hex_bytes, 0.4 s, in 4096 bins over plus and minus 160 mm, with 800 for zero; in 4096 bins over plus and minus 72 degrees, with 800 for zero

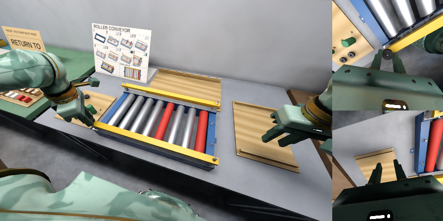R 320 310 133, 1 100 1, -95 1 30, 33. L -291 350 233, 0 100 0, 44 0 -90, 29. Base. Head 17 52. Camera 467, 0 78 62, 100 0 0

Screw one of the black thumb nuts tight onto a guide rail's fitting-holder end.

800800800800800800B2580A8068018008007CE9AC800800800800800
